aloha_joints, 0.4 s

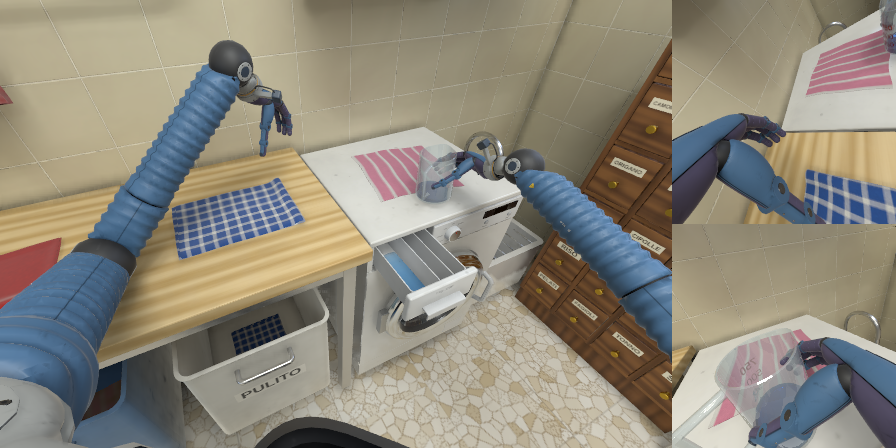R joints 60 25 -54 76 -107 41 -132, 926 18 89, -5 81 -59, 100 6 0, 96, tips 13 -11 142, 23 99 142, 6 100 142, -11 100 138. L joints 47 45 -16 103 46 -96 21, 765 452 206, 0 0 -100, -100 0 0, 116, tips 15 27 139, 23 -111 142, 6 -111 142, -11 -111 137. Torso joints 376. Camera 91 31 580, 71 26 -66, 34 -94 -1
[0.826, 0.788, -0.283, 1.797, 0.801, -1.674, 0.360, 1.00, 0.015, 0.027, 0.139, 0.023, -0.111, 0.142, 0.006, -0.111, 0.142, -0.011, -0.111, 0.137, 1.052, 0.433, -0.937, 1.322, -1.861, 0.720, -2.309, 0.83, 0.013, -0.011, 0.142, 0.023, 0.099, 0.142, 0.006, 0.100, 0.142, -0.011, 0.100, 0.138, 0.376]

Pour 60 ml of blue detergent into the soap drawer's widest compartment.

[0.826, 0.788, -0.283, 1.797, 0.801, -1.674, 0.360, 1.00, 0.015, 0.027, 0.139, 0.023, -0.111, 0.142, 0.006, -0.111, 0.142, -0.011, -0.111, 0.137, 1.012, 0.408, -0.906, 1.281, -1.837, 0.636, -2.314, 0.70, 0.016, 0.023, 0.143, 0.022, 0.076, 0.141, 0.006, 0.087, 0.141, -0.010, 0.094, 0.138, 0.376]
